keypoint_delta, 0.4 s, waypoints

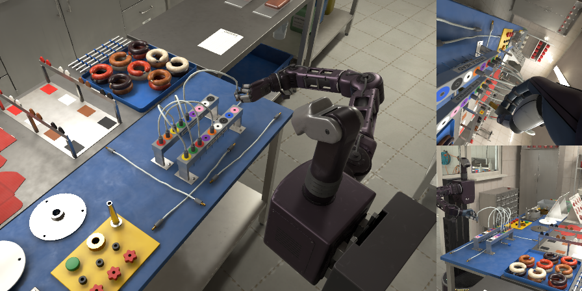R 75 850 1047, -82 34 46, -49 -1 -87, 9, tips 15 28 104, 21 50 105, 5 49 104, -9 36 47, -18 35 43. Base. Camera 1077, 0 73 68, 100 0 0

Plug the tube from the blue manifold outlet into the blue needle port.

R504564511484475490495475506t499523490i497490496m499489494r500499501l500500500 B500500500
